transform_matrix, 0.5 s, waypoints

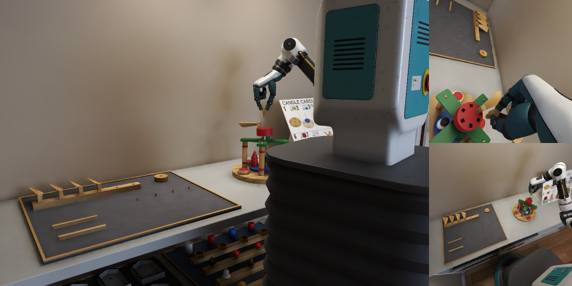R 512 -357 1079, 1 0 -100, 67 74 1, 1, tips 15 34 124, 16 57 125, 6 44 66, -10 42 59, -22 41 54. Base. Camera -278 688 1205, 70 -69 -20, -70 -71 0
matrix: -0.739 0.674 0.008 0.512 0.674 0.739 0.003 -0.357 -0.004 0.007 -1.000 1.079; gripper: 0.001; thumb: 0.015 0.034 0.124; index: 0.016 0.057 0.125; middle: 0.006 0.044 0.066; ring: -0.010 0.042 0.059; little: -0.022 0.041 0.054
base: 0.000 0.000 0.000

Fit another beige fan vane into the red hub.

matrix: -0.755 0.655 0.029 0.512 0.655 0.755 0.015 -0.356 -0.011 0.030 -0.999 1.045; gripper: 0.000; thumb: 0.015 0.041 0.122; index: 0.016 0.052 0.124; ring: -0.010 0.041 0.060; little: -0.021 0.041 0.054
